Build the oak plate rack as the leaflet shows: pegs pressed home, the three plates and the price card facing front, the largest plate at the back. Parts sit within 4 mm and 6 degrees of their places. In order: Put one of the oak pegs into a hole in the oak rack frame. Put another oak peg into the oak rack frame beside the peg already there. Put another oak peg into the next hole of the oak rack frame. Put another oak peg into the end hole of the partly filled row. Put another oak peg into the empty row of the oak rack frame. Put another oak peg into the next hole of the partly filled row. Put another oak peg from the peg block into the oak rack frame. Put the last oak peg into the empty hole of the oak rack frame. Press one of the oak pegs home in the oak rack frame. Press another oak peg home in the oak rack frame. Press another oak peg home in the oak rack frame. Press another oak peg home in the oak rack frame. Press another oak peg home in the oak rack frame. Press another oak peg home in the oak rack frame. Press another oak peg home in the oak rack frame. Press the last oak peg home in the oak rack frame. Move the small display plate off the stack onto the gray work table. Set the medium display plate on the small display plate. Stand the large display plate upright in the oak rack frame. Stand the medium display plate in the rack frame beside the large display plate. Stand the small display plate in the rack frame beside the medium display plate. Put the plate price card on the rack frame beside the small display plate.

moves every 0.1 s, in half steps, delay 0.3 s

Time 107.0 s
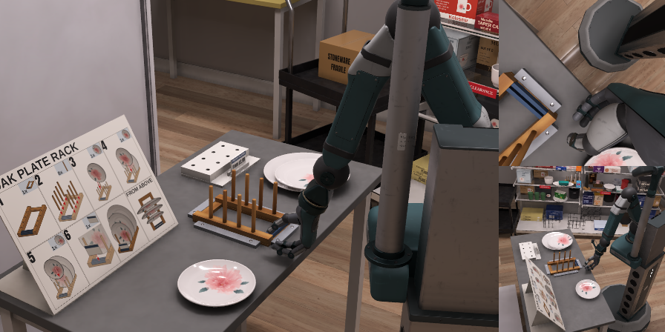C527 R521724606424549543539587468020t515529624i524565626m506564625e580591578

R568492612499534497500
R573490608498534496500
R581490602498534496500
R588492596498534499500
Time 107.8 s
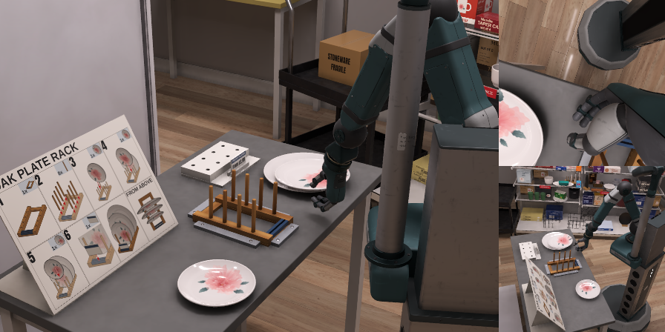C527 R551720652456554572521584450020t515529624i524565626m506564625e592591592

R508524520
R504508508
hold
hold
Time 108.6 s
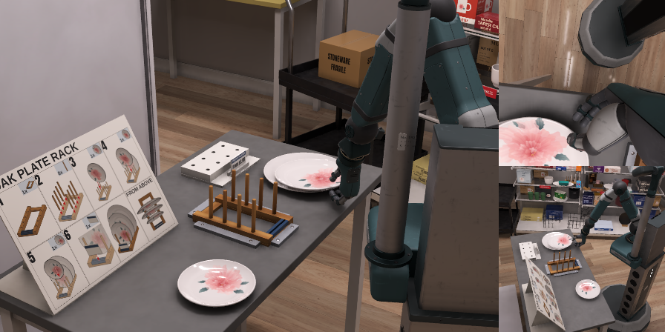C527 R560725663465555576516584447020t515529624i524565626m506564625e592595600

R492510516
R495508511
R497504505
R499502502
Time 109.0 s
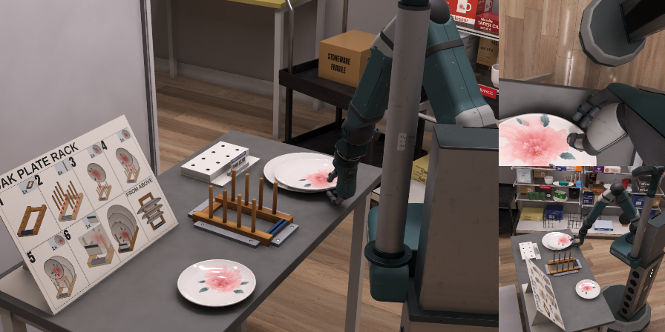C527 R558727667466555577516584447020t515529624i524565626m506564625e590598604

hold
hold
Rt500504500i500494500m500495500
hold
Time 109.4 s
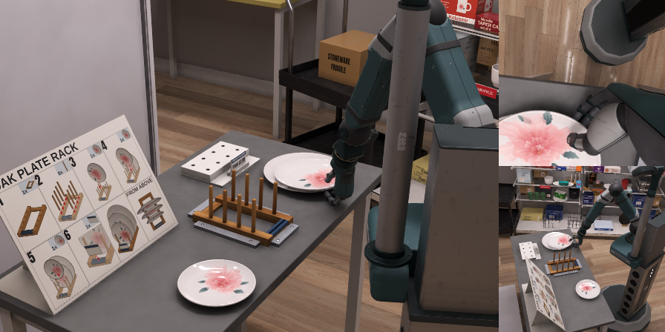C527 R557728668466555577516584447020t515529624i524565626m506564625e589598605

Ri500494500m500495500
Rt500503501i500494500m500495500
Rt500503501i500494500m500495500
Rt500504500i500494500m500495500
Rt500506500i499498500m500499500
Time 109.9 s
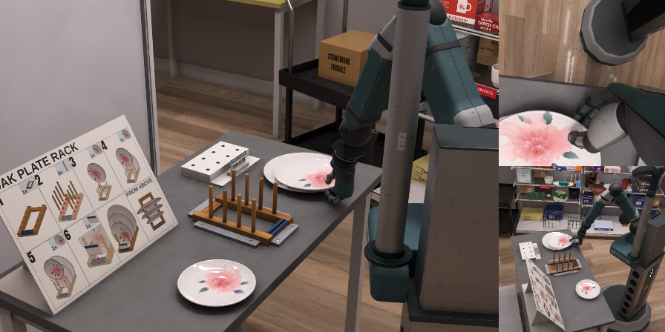C527 R557728668466555577516584447010t515533624i524558626m506559625e589598605

Rt500506499i499499499
R500496500t500505500m500501499
R500484500i500496499m500498499
R500472500t501514495i498489497m499491496
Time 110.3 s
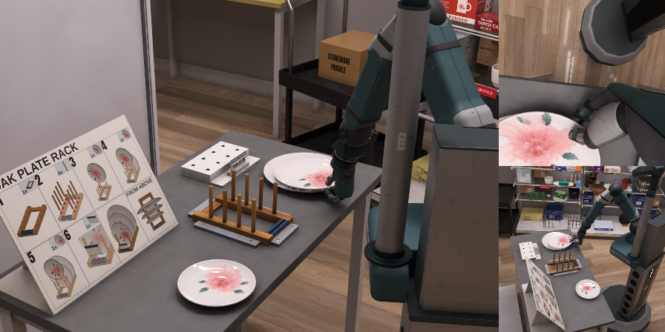C527 R557729668466555577516584447002t515538625i524555626m506556626e589598605

R500458500503500502500t503527487i496482493m499484493
R501448503507500504500t505537478i494478489m498481489
R501442503508500506500m498483490
R499442504508500506500t506538478i494480490m497482490
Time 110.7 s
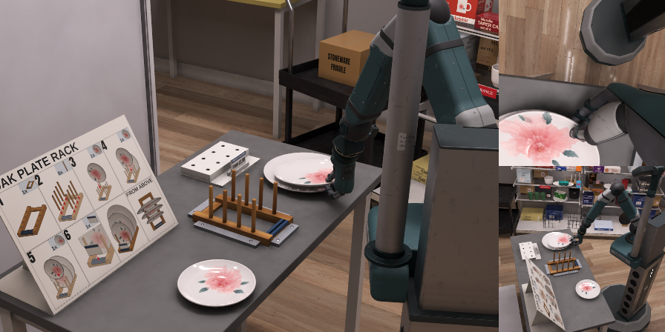C527 R557723668466554577515584448000t515540625i525554626m506554625e592595601

R499448504508500506500i495481491
R501456503508500506500
R501474503
hold
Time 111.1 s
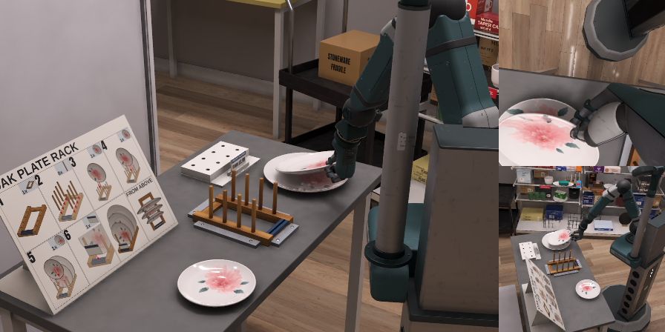C527 R557711669464549580512587452000t514539624i523552625m506554625e597590593

hold
R500498500503500502500
hold
R494490494503498502500
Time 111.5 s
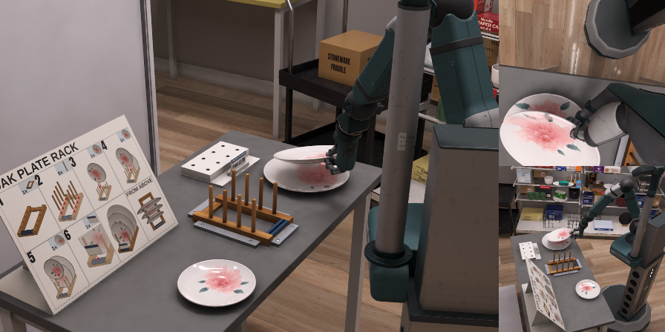C527 R557708670464547581511588454000t514539624i522553626m506553625e598589591

R483480482503494502500
R470466466503488502500
R457454452502484501500
R450448445502482501500
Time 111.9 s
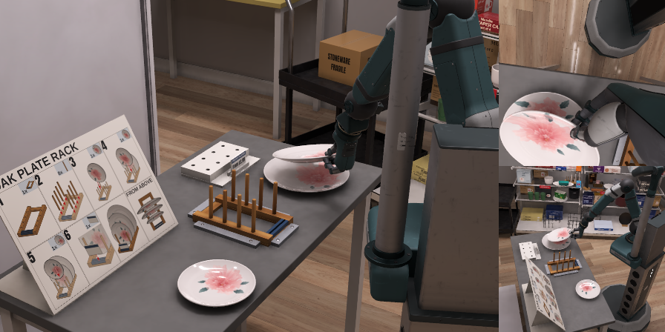C527 R555706668462546580512589455000t514539624i522553626m506553625e598588589

R448450441503480502500
R447454439503480502500i497480490m499483491
R448456434503480502500
R448460430503478502500
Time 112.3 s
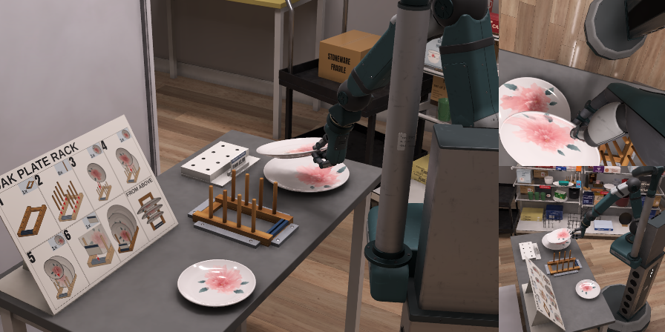C527 R544696656452545575517589458000t514539624i522553626m506553625e602584578

R448464427503478502500
R449468425503478502500
R452474420503476502500
R456482418503476502500
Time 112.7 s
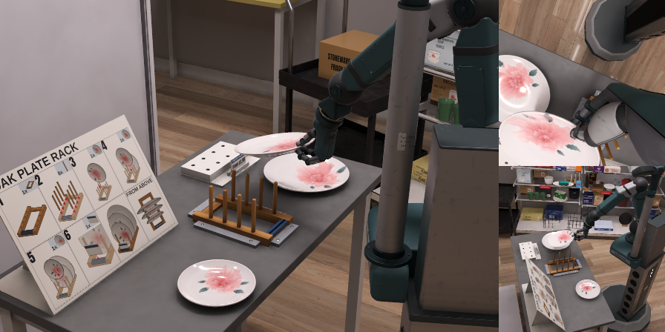C527 R533687641440544567523589461000t514539624i523552626m506553625e607583570

R458488415503476502500
R459496413502476504500
R462502413502476504500
R466508410503474502500t507539477i496480491m499484491
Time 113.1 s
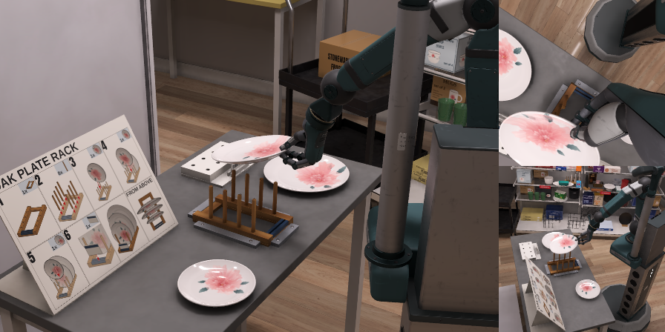C527 R523683624429543555529590467000t514539624i523552626m506553625e611582565

R467512409503474502500
R471520409502476504500
R477528411501476503500
R482534411501476503500
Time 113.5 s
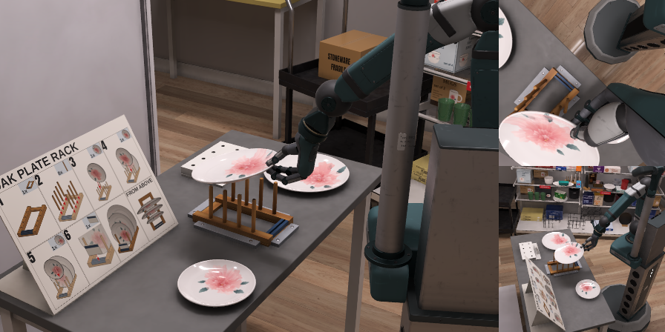C527 R515684605419542541533590473000t514540624i523552626m506554625e612582563

R487542415502476504500
R490550417502478504500
R495556420501480503500
R497558424501480503500
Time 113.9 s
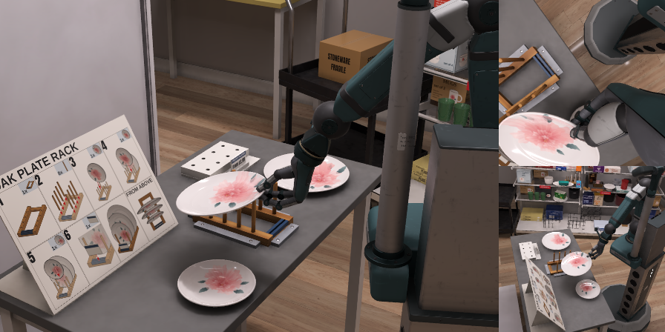C527 R511692587413541527536591480000t514540624i523552626m507554625e607582563

R500560428501480503500
R501556443501484503500
R503552463501490503500
R502538479
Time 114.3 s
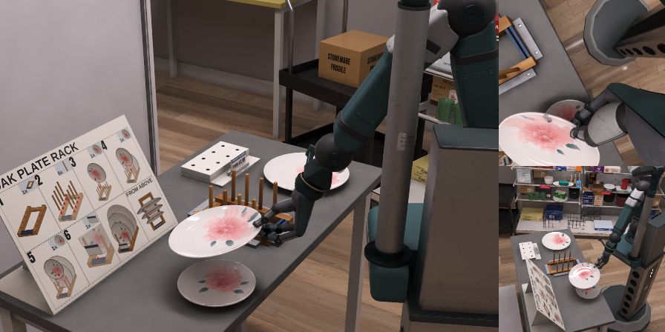C527 R510705571409540514538591485000t514540624i523552626m507554625e596584562

R501516491
hold
hold
hold
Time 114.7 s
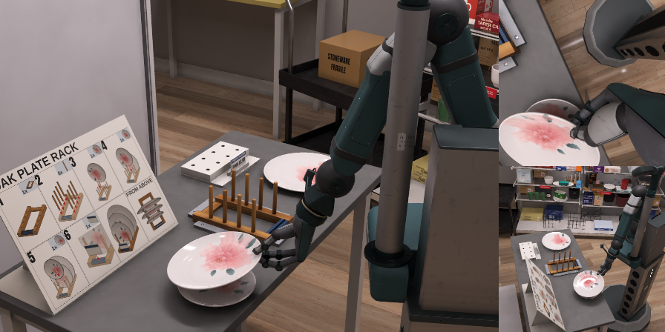C527 R510713566409540509539591487000t514540624i523552626m507554625e587587561

R502518501500500500500
R503536502501500498500
R503544502501500496500
R503544502501502496500
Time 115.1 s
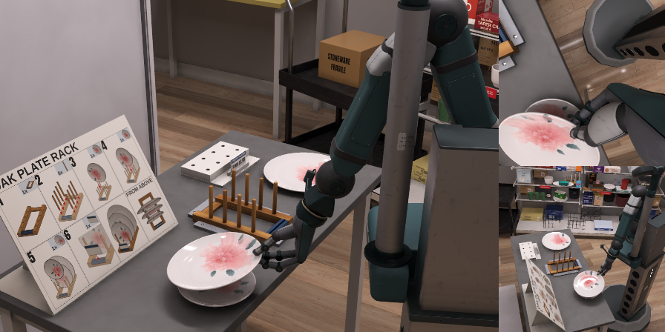C527 R510714565409541509539591487000t514540624i523552626m507554625e585587561

R504542501501502496500
R503538499
R502530501501500498500
R502520501
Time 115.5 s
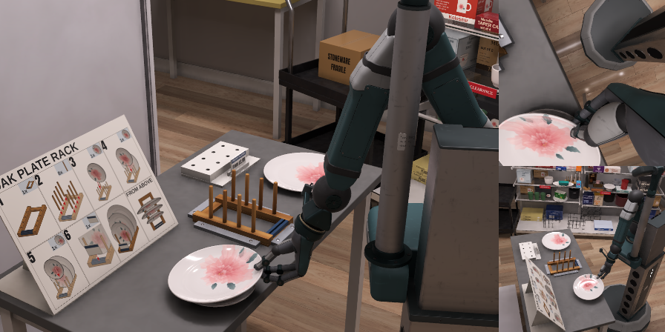C527 R511724566411545510543589486000t514541624i523553626m507554625e575592561

R500510500
hold
hold
hold
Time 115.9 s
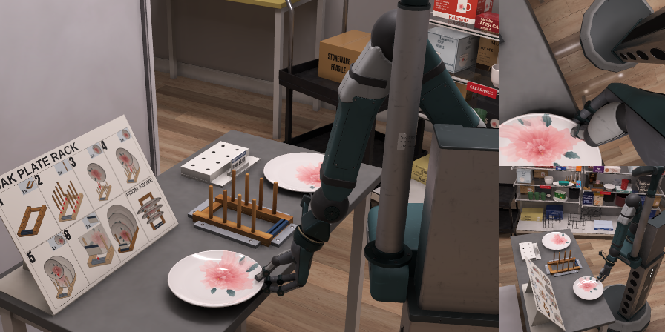C527 R511729566411545510544589486000t514541624i523553626m507554625e570595561

R504504501499500497500t503521492i498489496m499491496
R507504500t500499500i500499500m500499500
R507502500t500498500i500502500m500502500
R510502499t500497499i499505500m500505500
R514500500499500497500t501492499i500513499m500512500
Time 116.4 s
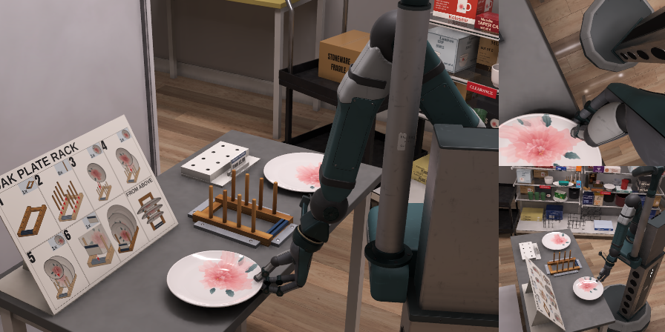C527 R511729566412546510544589486000t514540624i523553626m507553625e570595561

R520496499501500496500t501488499i500518500m500512500
R530492498499498490500t501488499i501514498
R534486499500500486500t501494500i501506499
R522476510498508489500t500500501
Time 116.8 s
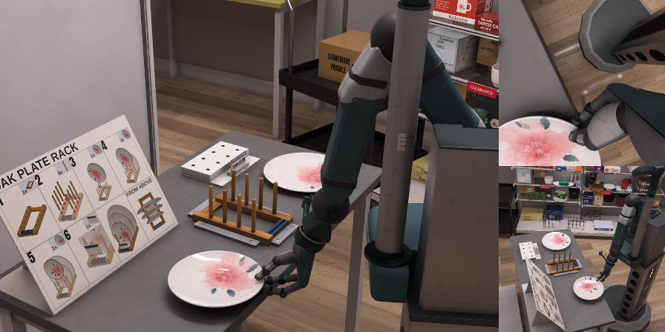C527 R513730566412547510546588486012t514532624i522558627m507561625e571594561

R504462527494520494500
R495442547492534494500
R493424565490544493500t500501500
R494414582488554492500
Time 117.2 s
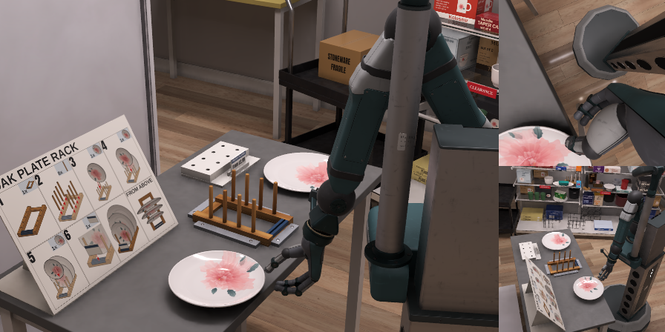C527 R519726567417554513552584483028t515525624i523568625m507567625e580590562

R490410594487562494500
R489416603487568494500
R488426609486570493500
R486438615486572493500
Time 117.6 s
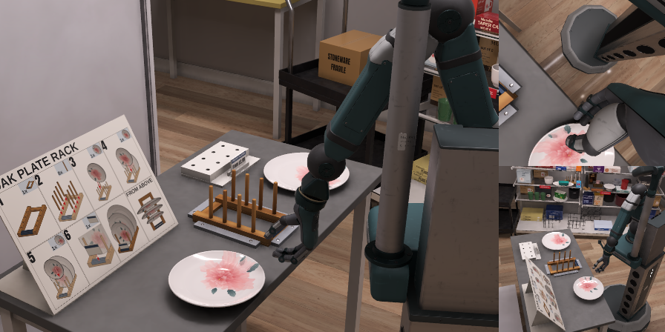C527 R518709583428560536545579459026t515526625i524567626m507567625e595584565

R487452618487572494500
R488468619486572496500
R489482622488572497500
R488494624489572495500
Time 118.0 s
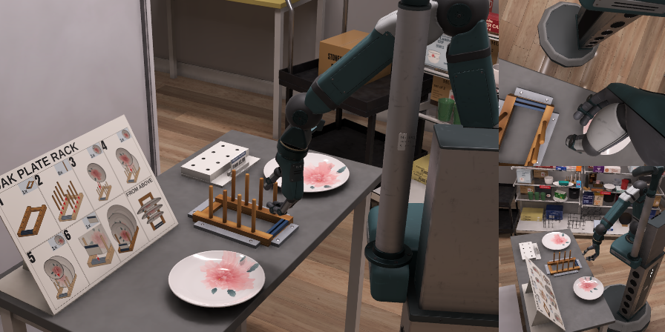C527 R516694606458568560520571433026t515526625i524567626m507567625e595585570

R488504624489572495500
R488516627489572495500
R487526628491572496500
R487542628491570496500
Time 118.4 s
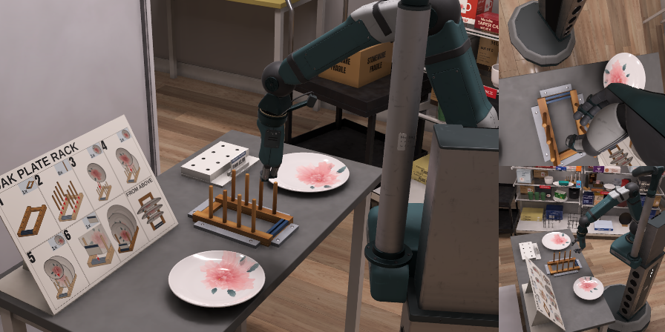C527 R514691632497575566483564425026t515526625i524567626m507567625e582591582

R488556627492568494500
R490572620492564494500
R490582613493558496500
R492582600495552497500
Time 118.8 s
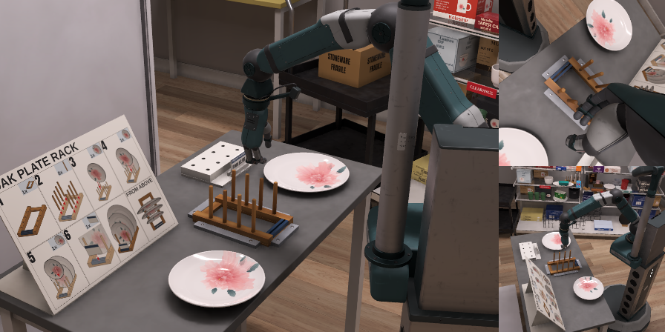C527 R513698660534580550448560440026t515526625i524567626m507567625e569609603

R494580585497542498500
R501570553498526499500
R505556525500512500500
R501530506502504501500
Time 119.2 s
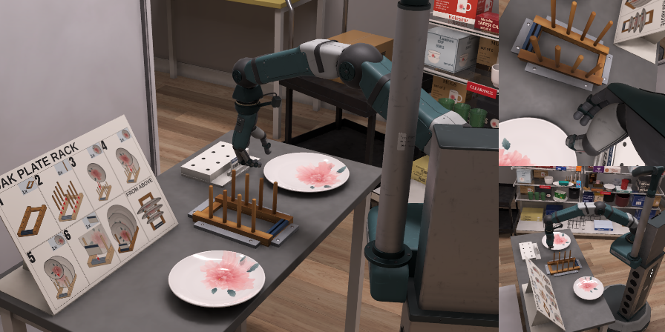C527 R512715682554580526429560463026t515526625i524567626m507567625e561639621

R499510502
hold
hold
R504514501
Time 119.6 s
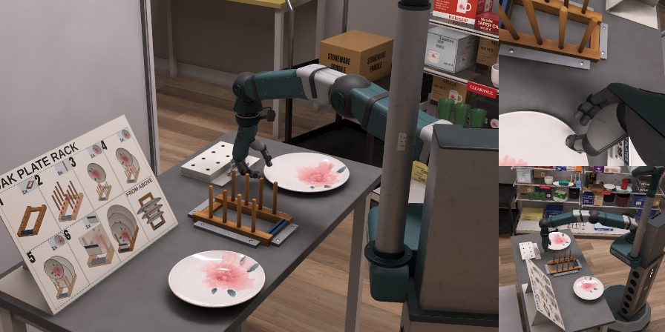C527 R513725687557579521426561470026t515526625i524567625m507567625e561647624

R509528504500502500500
R516528505
R517520507500502500500
R520512506500504500500
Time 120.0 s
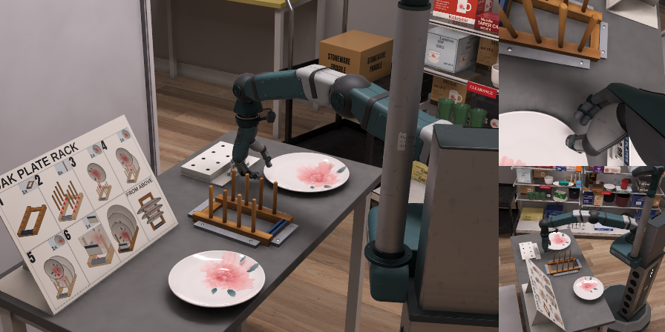C527 R513727688557579521426561470026t515526625i524567626m507567625e561648624

R520506506
R517502507500502500500
R514500504500502500500
R508500503500502500500m499501501
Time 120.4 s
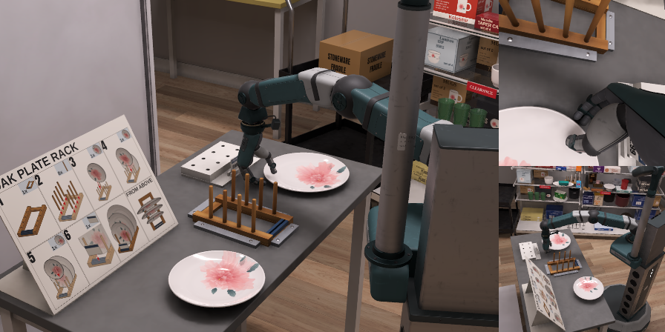C527 R517731689558579519426561472026t515526625i524567626m507567625e563647625

hold
Rm499501501
hold
Rt500506500i500495500m500495500
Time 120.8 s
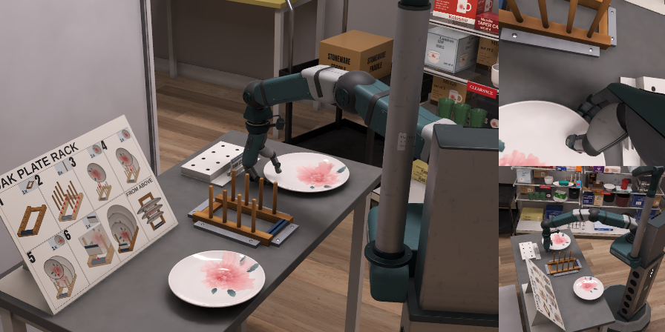C527 R519731690558580519425561473026t515526625i524567626m506567625e563646626

hold
Ri500494500m501494500
Rt500505500i500499500m500499500
Rt500505500
Rt500505500
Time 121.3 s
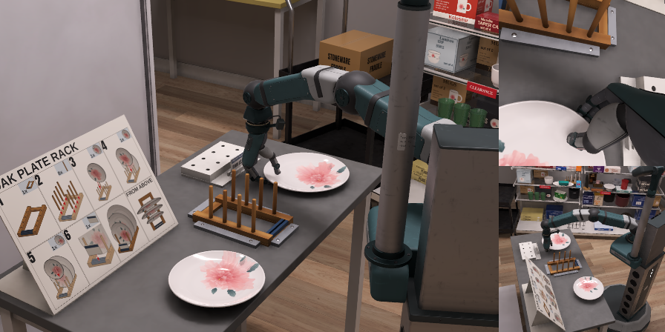C527 R519731690558579519425561473017t515531625i524564626m506563626e563646626

Rt500505500
Rt500505500
Rt500505500
Rt500505500
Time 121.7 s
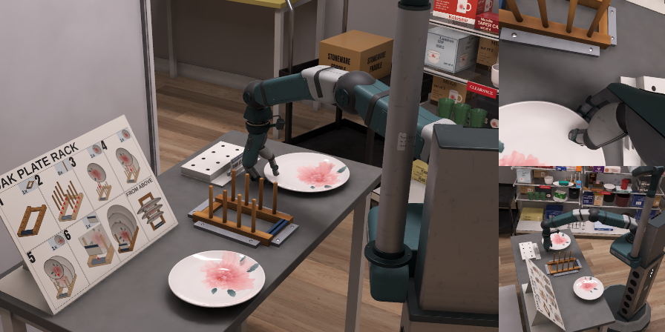C527 R519731690558579519425561473012t515537625i524564626m506563626e563646626

Rt500504498i500496499m500496498
Rt501514493i499490497m500491496
Rt503526486i498484494m499485493
Rt505531481i497481492m499482491
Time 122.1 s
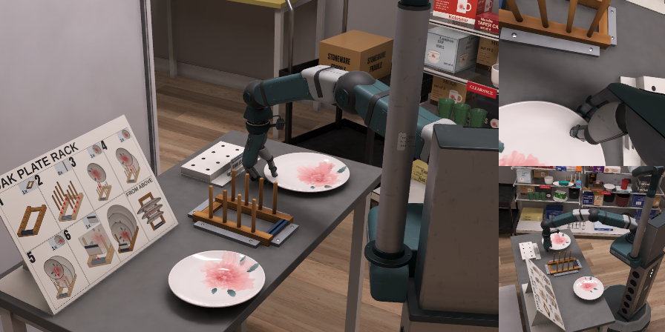C527 R519731690558579519425561473006t515542624i524564626m506563626e563646626

R503496499
R503482499t504528483
R504462501
R508446503500502500500
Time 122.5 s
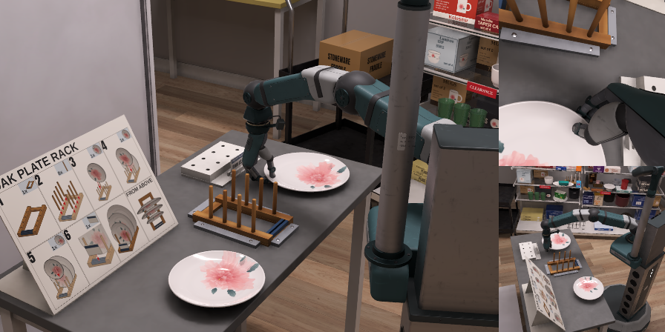C527 R520731690558579519425561473000t516547621i524560625m506560624e564646626

R511434505
R517420507500504500500
R524408507500504500500
R527404506500506500500
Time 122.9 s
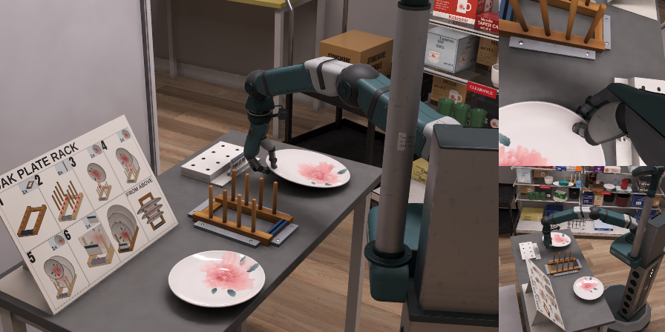C527 R521720691558580518425561474000t516547622i524560624m506559624e565640625

R524400507500508500500
R519396500502512501500t504530482i497485494m500486494
R511392491505518503500
R496392473509530508500t505533480i498487495m499487494
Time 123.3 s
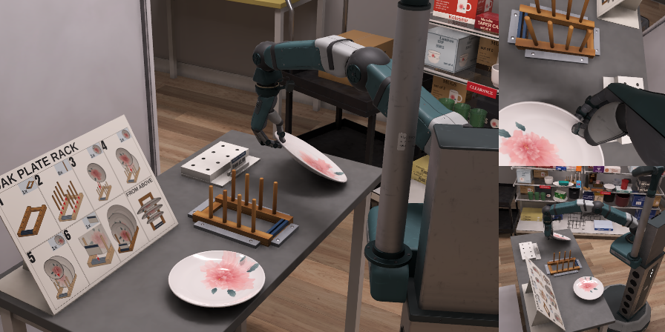C527 R527700692558580516424561477000t516545623i524558624m506558623e570630623

R482392459513540513500
R465400444516548520500
R454408431518550527500
R451416425520546535500
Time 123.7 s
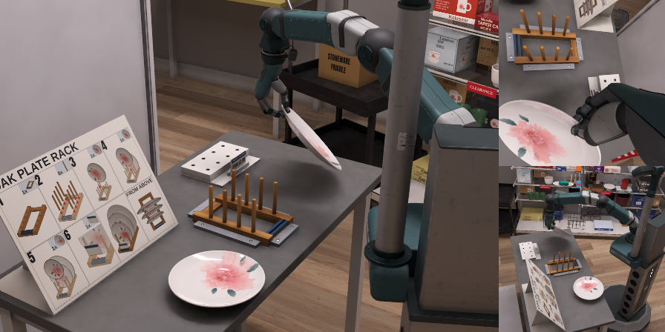C527 R526677687556582509417556499000t515543623i524557624m505558624e575615615

R451424425522540543500
R454434424523530549500
R456444425525520553500
R459456428529512555500
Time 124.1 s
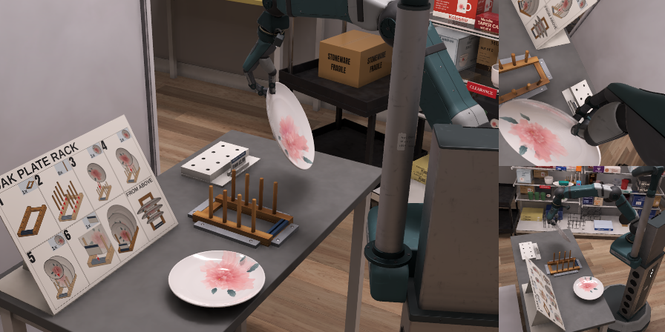C527 R514660671535593506412530536000t516544623i524557624m505558624e583596596

R461466431530504556500
R462474434532498557500
R464480435532494557500
R463482437529492558500
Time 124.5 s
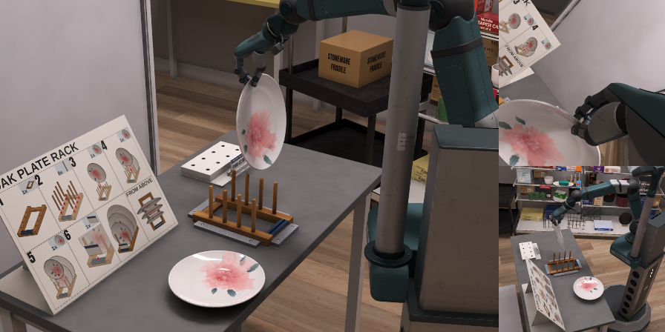C527 R504650656496597524413484547000t516544623i524558624m505557623e598585576

R465486441526492555500
R473498454519492544500
R482510469513494530500t503530481i496485493m501487493
R489508483506496516500
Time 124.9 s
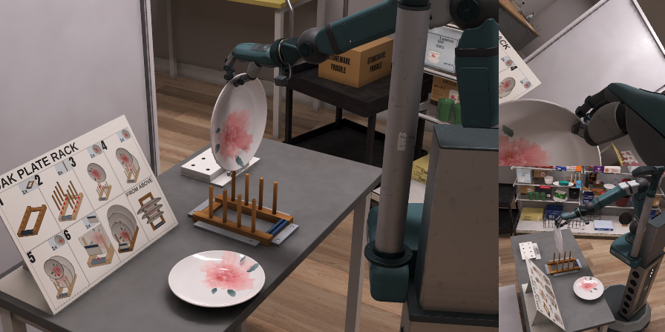C527 R494646643456579543428440535000t516546622i525559625m505558624e606583569

hold
R501494498502500501500
Rt503529483i498483493
hold
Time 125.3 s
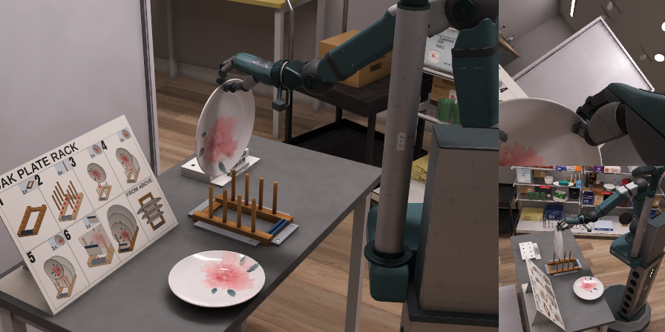C527 R491648639444569545436429529000t516546622i523560625m507558624e603583570

hold
hold
hold
R501496498
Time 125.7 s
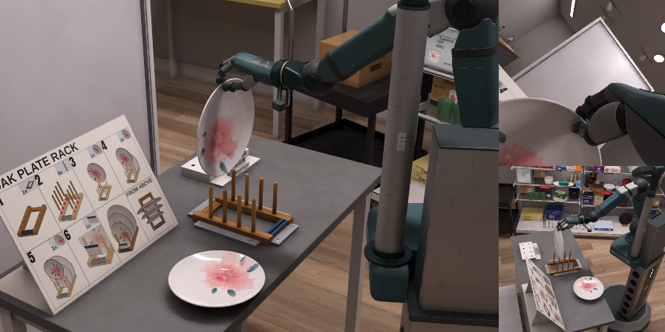C527 R491648639444569546436429529000t517546622i525559625m507558624e603583570

hold
hold
R505510503
R509526508500502500500
